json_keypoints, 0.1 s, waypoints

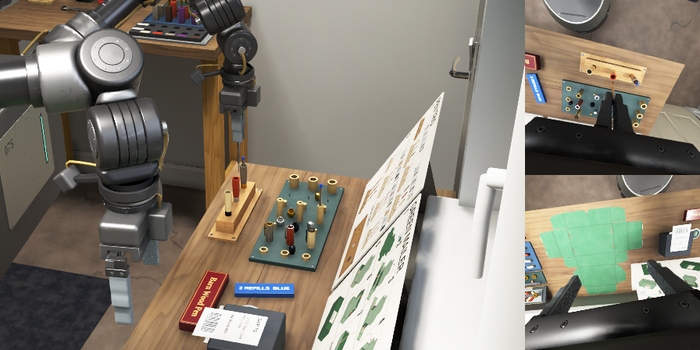R 457 -425 383, 0 0 -100, 0 100 0, 110. L 453 336 201, 1 0 -100, 12 99 0, 5. Base. Camera 726 -1231 1022, -12 86 -50, 99 14 1
{"right": {"points": [457.1, -424.3, 503.1, 457.3, -489.6, 383.3, 457.3, -359.6, 383.0]}, "left": {"points": [451.9, 336.2, 321.3, 454.3, 348.4, 201.3, 451.4, 324.0, 201.3]}, "base": [0.0, 0.0, 0.000]}

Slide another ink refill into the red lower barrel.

{"right": {"points": [457.0, -424.6, 503.5, 457.2, -489.9, 383.7, 457.3, -359.9, 383.4]}, "left": {"points": [444.9, 337.6, 316.8, 447.4, 346.9, 196.8, 445.0, 327.1, 196.9]}, "base": [-0.1, 0.0, 0.000]}
